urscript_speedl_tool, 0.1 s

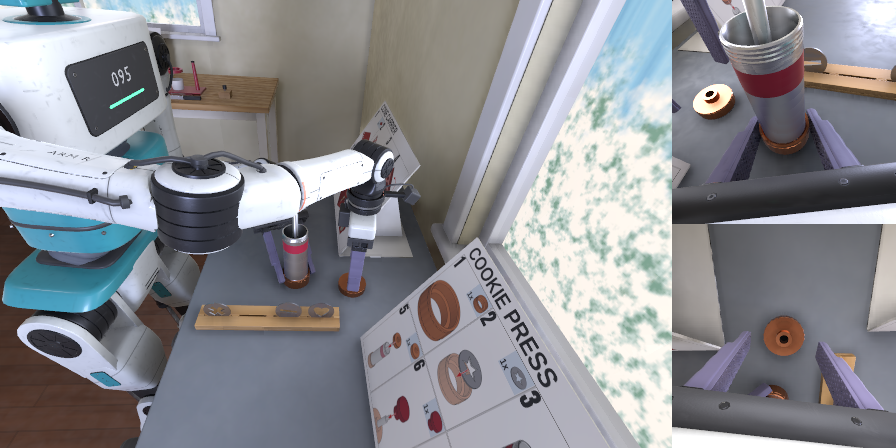R 73 507 495, -1 100 0, -11 0 -99, 88. L -56 547 512, 35 58 -74, -90 0 -43, 61. Base. Camera 1368, 4 61 79, 100 -6 0

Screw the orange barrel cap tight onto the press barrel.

speedl(in_tool([0.000, 0.000, 0.000, 0.00, 0.00, 0.00]), a=5) # right
rq_move(81) # right
speedl(in_tool([0.000, 0.000, 0.000, 0.00, 0.00, 0.00]), a=5) # left
rq_move(153) # left
set_base([0.000, 0.000, 0.00])
